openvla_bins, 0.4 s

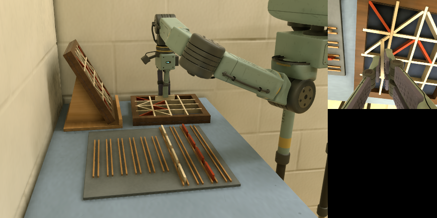R 3 -60 1292, 0 95 32, -27 -31 91, 5. Base. Camera 1281, 0 -95 -32

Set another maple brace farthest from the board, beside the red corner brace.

117 115 185 128 73 109 0 128 128 128
